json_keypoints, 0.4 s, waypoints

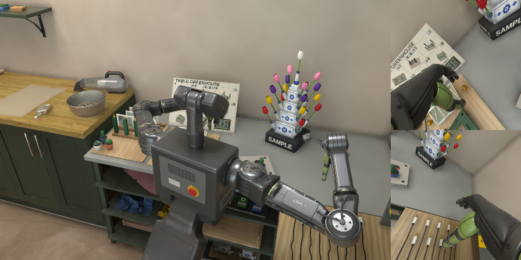R 333 -419 254, 0 0 -100, 100 0 0, 96, tips 15 -12 123, 21 106 124, 4 106 125, -13 107 122, -28 104 102. L 531 218 158, 0 -1 -100, -100 -6 0, 56, tips 15 -11 125, 23 -82 126, 6 -82 126, -10 -40 66, -21 -39 60. Base. Camera -782 -531 1065, 71 47 -53, 54 -84 -1
{"right": {"points": [333.3, -419.1, 374.2, 275.1, -419.0, 254.3, 391.1, -419.0, 254.1], "thumb": [15.0, -12.0, 123.1], "index": [21.1, 105.6, 124.2], "middle": [4.0, 106.3, 125.3], "ring": [-12.5, 106.7, 121.6], "little": [-28.1, 104.4, 102.2]}, "left": {"points": [531.4, 218.7, 278.2, 493.3, 215.4, 158.2, 569.6, 220.1, 158.2], "thumb": [14.6, -10.9, 124.5], "index": [23.4, -82.4, 125.8], "middle": [5.9, -82.3, 125.7], "ring": [-9.8, -40.3, 66.1], "little": [-21.4, -38.8, 59.8]}, "base": [0.0, 0.0, 0.000]}

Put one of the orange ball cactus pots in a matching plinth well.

{"right": {"points": [333.0, -418.4, 374.4, 274.9, -418.5, 254.5, 390.9, -418.5, 254.3]}, "left": {"points": [504.4, 363.1, 288.3, 467.4, 356.4, 168.2, 542.4, 369.4, 168.5], "thumb": [14.8, -10.4, 124.5], "index": [23.4, -82.2, 125.8], "middle": [5.9, -82.1, 125.7], "ring": [-9.8, -40.4, 65.6], "little": [-21.2, -38.7, 59.9]}, "base": [-0.1, 0.1, 0.000]}
